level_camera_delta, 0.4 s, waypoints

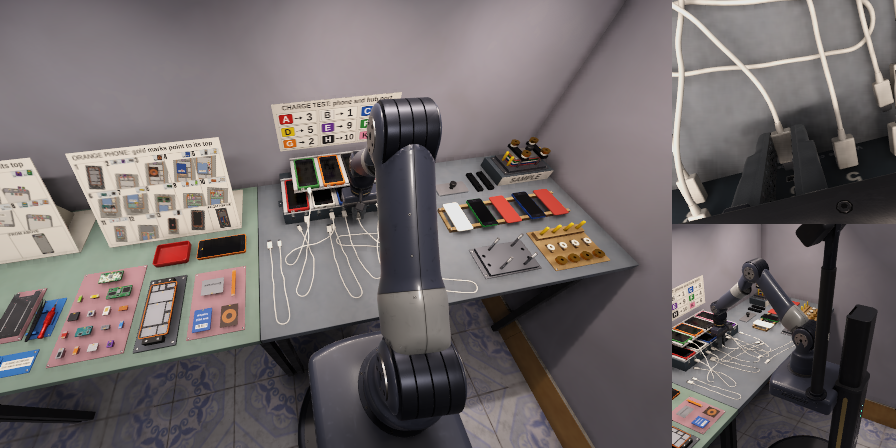R 77 700 582, 0 100 -1, -98 0 -20, 15. Base. Head -11 52. Camera 735, 0 79 61, 100 0 0

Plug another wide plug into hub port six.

R500500505500500500486 B500500500 E500500
